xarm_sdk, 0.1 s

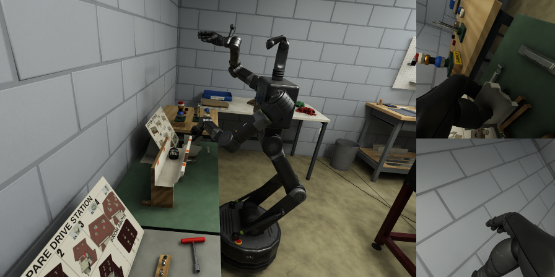R 452 -295 776, 94 30 -15, 34 -87 35, 96, tips 15 -12 123, 21 106 124, 4 106 125, -13 107 122, -28 104 102. L 453 -162 97, 47 1 -88, 1 100 1, 0, tips 15 -41 124, 24 -53 125, 6 -53 125, -10 -43 56, -22 -42 51. Base. Camera 372 1330 772, -1 -92 -40, -100 -2 9
right.set_servo_cartesian([452.0, -295.2, 775.9, 113.7, -67.6, 85.7])
right.set_gripper_position(850)
right.move_thumb(14.9, -12.0, 123.1)
right.move_index(21.1, 105.6, 124.2)
right.move_middle(3.9, 106.3, 125.3)
right.move_ring(-12.5, 106.7, 121.6)
right.move_little(-28.2, 104.4, 102.2)
left.set_servo_cartesian([453.4, -162.2, 96.6, 179.1, 27.7, 178.9])
left.set_gripper_position(0)
left.move_thumb(14.9, -41.2, 123.8)
left.move_index(23.8, -52.9, 125.1)
left.move_middle(6.3, -52.9, 124.6)
left.move_ring(-9.9, -43.2, 55.6)
left.move_little(-21.8, -41.8, 50.5)
base.move(0.0, 0.0, 0.0)

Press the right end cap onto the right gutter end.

right.set_servo_cartesian([452.0, -295.1, 775.8, 113.8, -67.5, 85.6])
left.set_servo_cartesian([462.2, -155.7, 122.5, 180.2, 28.0, 180.9])
left.move_thumb(17.0, -55.2, 117.9)
left.move_index(22.0, -45.9, 122.4)
left.move_middle(5.7, -46.1, 120.9)
left.move_ring(-10.0, -43.5, 55.4)
left.move_little(-21.4, -41.8, 50.5)
base.move(-0.3, 0.0, 0.0)
